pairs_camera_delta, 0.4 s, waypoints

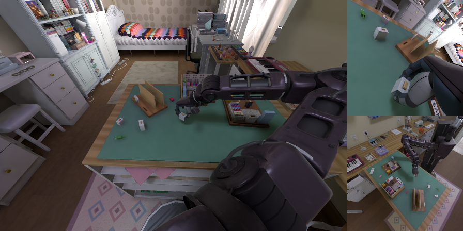R 42 0 532, 2 70 71, -77 -45 46, 25, tips 12 20 104, 19 57 105, 6 57 105, -9 36 47, -18 35 43. Base. Head -38 46. Camera 470, -1 -69 -72

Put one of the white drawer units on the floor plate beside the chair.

position x=+155 y=-55 z=+36 rotation rx=+0.7 ry=+14.3 rz=+14.5 grip=-15 thumb thumb_x=+1 thumb_y=+13 thumb_z=-3 index index_x=-1 index_y=-6 index_z=-2 middle middle_x=+0 middle_y=-7 middle_z=-3 ring ring_x=+0 ring_y=-1 ring_z=+0 little little_x=+0 little_y=+0 little_z=+0 | base forward=+0 left=+0 turn_left=+0.0
